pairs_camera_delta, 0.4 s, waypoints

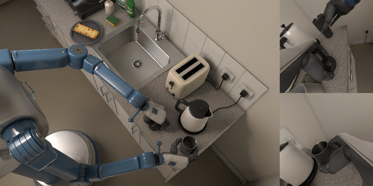R 275 302 1343, 53 -40 75, 80 51 -30, 71, tips 21 18 177, 30 111 178, 6 109 178, -18 108 173, -39 110 155. L 95 196 1465, 1 45 89, -95 -28 15, 76, tips 21 -17 177, 34 -113 178, 9 -114 178, -14 -57 94, -30 -55 85. Camera 1425, -1 -45 -89

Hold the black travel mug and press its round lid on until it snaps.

R: position x=+0 y=-2 z=+0 rotation rx=-0.3 ry=-0.3 rz=+0.2 grip=-18 thumb thumb_x=+2 thumb_y=+36 thumb_z=-7 index index_x=-1 index_y=-19 index_z=-4 middle middle_x=+0 middle_y=-10 middle_z=-3 ring ring_x=+0 ring_y=-1 ring_z=+0 little little_x=+0 little_y=-1 little_z=+0 | L: position x=+0 y=-11 z=-20 rotation rx=-0.3 ry=+0.2 rz=-0.2 grip=-18 thumb thumb_x=+3 thumb_y=-40 thumb_z=-8 index index_x=-2 index_y=+21 index_z=-3 middle middle_x=+0 middle_y=+20 middle_z=-5 ring ring_x=+0 ring_y=+0 ring_z=-7 little little_x=+1 little_y=-2 little_z=-7
